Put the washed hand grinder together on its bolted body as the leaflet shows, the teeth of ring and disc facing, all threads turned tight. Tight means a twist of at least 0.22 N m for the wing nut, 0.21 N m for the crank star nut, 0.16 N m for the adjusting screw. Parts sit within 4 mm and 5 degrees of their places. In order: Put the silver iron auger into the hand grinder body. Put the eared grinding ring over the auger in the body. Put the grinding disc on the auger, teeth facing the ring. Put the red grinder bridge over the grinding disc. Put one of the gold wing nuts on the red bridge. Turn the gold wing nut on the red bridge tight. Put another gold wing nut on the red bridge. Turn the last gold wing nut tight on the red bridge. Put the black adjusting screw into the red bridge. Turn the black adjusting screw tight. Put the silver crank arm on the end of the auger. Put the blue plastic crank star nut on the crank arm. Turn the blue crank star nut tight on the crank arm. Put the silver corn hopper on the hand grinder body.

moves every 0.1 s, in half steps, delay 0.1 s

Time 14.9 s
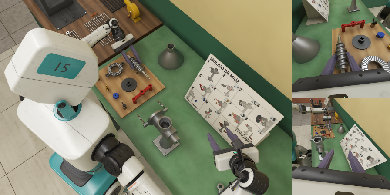C562 R547738335484564575598500521060e511747257 L460818472543571444421501439043e383762452

L500458500
L502424498
L501400494
L503402478
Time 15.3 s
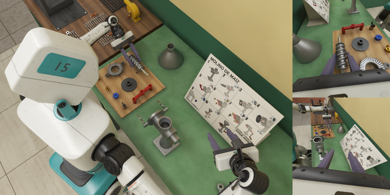C562 R547738335484564575598500521060e511747257 L460811472543571445421500439043e380761454

L503418458e476508501
L502440430e468524494
L505452410
L506460396
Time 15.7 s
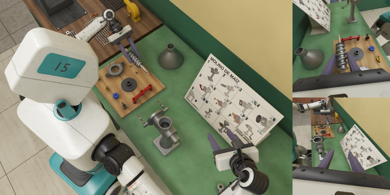C562 R547738335484564575598500521060e511747257 L461794463543572445421501439043e374762455

L507460390
L507462388
L507464388
L507464388
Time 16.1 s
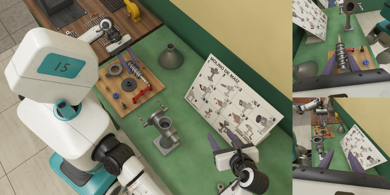C562 R547738335484564575598500521060e511747257 L462787440543572445421501439043e368767452

L507464388
L508464386
L509464390
L513470411
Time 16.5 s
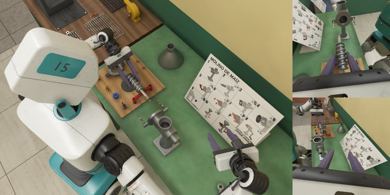C562 R547738335484564575598500521060e511747257 L463780416543572445421501439043e369770451

L516478433
L517488456e531510490
L515492472e525510489
L512496485e515504494
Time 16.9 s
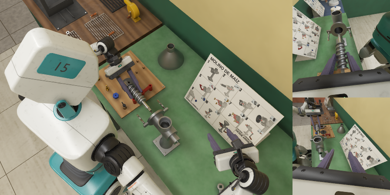C562 R547738335484564575598500521060e511747257 L466777400543571445421501439043e376771449

L507496493e506500497
L502496498e502500500
hold
L500496500
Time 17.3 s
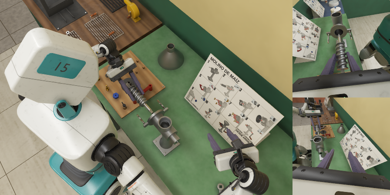C562 R547738335484564575598500521060e511747257 L468777398543571444421500439043e379772448

hold
hold
hold
L512494483498500498500
L524494465
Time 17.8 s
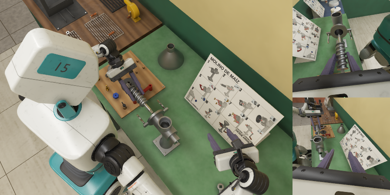C562 R547738335484564575598500521060e511747257 L468777397543571444421501439043e379772448

L532494455
L531496457
L529494457496500498500
L529494461
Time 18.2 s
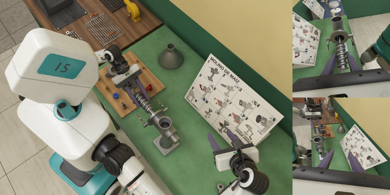C562 R547738335484564575598500521060e511747257 L475777388543571444421501439043e386772446

L522494470
L515494480
L507496491
hold
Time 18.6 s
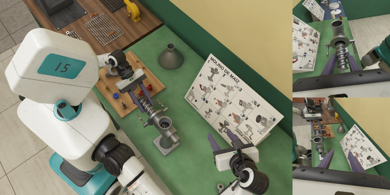C562 R547738335484564575598500521060e511747257 L479776382543570443420500439043e392772443

hold
hold
L498494498500500500500
L500494496
L503496494
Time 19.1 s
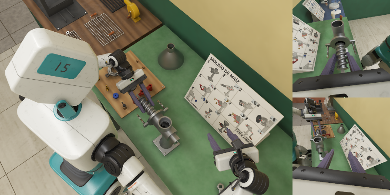C562 R547738335484564575598500521060e511747257 L480777382543570444421500439043e393772443

L505496493500500500500
L505496491
L505494491
L505496491
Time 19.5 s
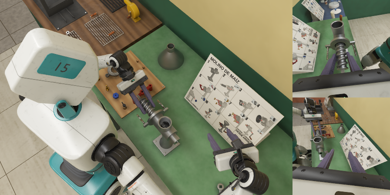C562 R547738335484564575598500521060e511747257 L481777380543571444421500439043e395771442

L507496493
L507496493
L507494491
L505494491
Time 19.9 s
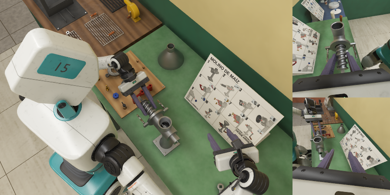C562 R547738335484564575598500521060e511747257 L482777378543571444420500439043e397771441

L505494491
L505496493
L507496491
L507494491
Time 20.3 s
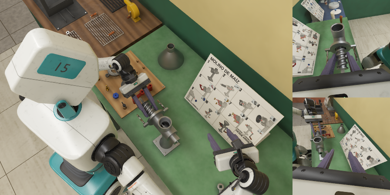C562 R547738335484564575598500521060e511747257 L484777376543571444421500439043e398771441

L507494491
L505496493
L505496493
L505494495
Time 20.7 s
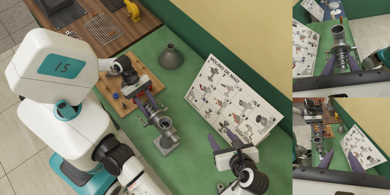C562 R547738335484564575598500521060e511747257 L485777374543571444420500439043e400770440

L502494496
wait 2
L498500500500500500511
hold
L500498500
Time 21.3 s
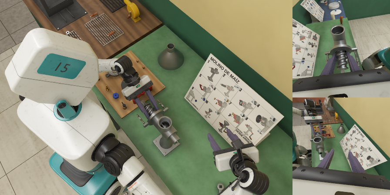C562 R547738335484564575598500521060e511747257 L486777373543571444421500439043e401770439

hold
hold
hold
L495504505500500500500
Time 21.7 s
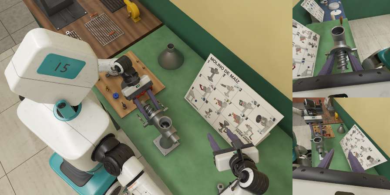C562 R547738335484564575598500521060e511747257 L486776373543571444421501439054e401770439

L481504524494500497500
L465504544491500493500e438530513
L457504557489500491500
L457504553489502493500
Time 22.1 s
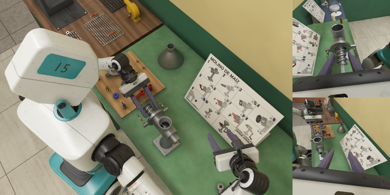C562 R547738335484564575598500521060e511747257 L482777378545568442421500439054e394773441

L469504541491502495500
L481504526
L490502513498500498500
hold
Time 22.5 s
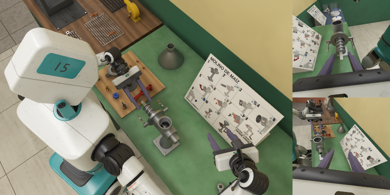C562 R547738335484564575598500521060e511747257 L475777388548562437420500440054e382777443

hold
L500500500500500502460
L500500500500500502460
L500500500500500500460
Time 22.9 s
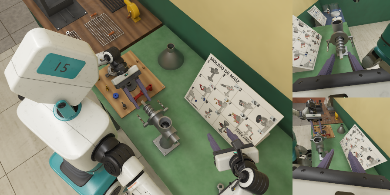C562 R547738335484564575598500521060e511747257 L475778388548561437420500440054e381777443

L500500500500500500460
L500500500500500500474
hold
hold
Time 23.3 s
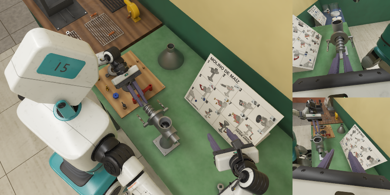C562 R547738335484564575598500521060e511747257 L475778388548561437420500440012e381777443

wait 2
L503496494
L507494489
L515492480
L521494472
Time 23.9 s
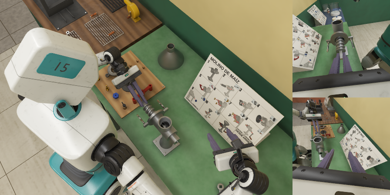C562 R547738335484564575598500521060e511747257 L475777387548562438420500439012e382777443

L524494469
L527496463
L531496459
L526498467
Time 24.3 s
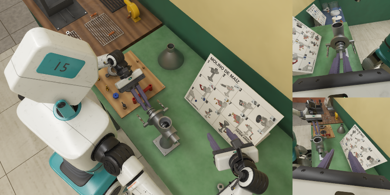C562 R547738335484564575598500521060e511747257 L480777381547563438420500439012e388776441

L519498476
L512498483
L507498491
hold
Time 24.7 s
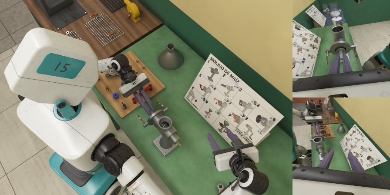C562 R547738335484564575598500521060e511747257 L484777376547563438420500440012e393776439

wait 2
L502498496
L505498493
L507500491
L507500491497500496500
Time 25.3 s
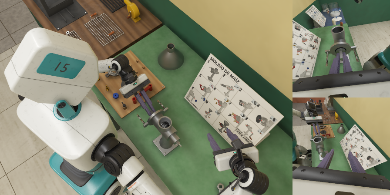C562 R547738335484564575598500521060e511747257 L485776375547563438420500440012e394775439

L507500491
L507500493
L507500493496500498500
hold
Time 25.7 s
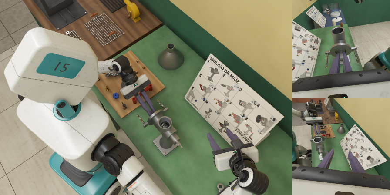C562 R546738335484564575598500521060e511747257 L485776374548562438420500440012e395776438

L502500498498500500500
hold
L502500498498500498500
hold
